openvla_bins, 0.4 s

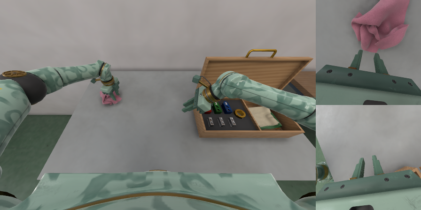R 133 11 508, -54 38 76, 31 -75 59, 24. L -279 -58 699, 0 58 81, 28 -78 56, 35. Base. Head 0 54. Camera 591, 0 -58 -81

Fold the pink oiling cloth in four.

100 127 127 142 82 120 55 127 131 137 128 128 128 80 128 128 128 128 128
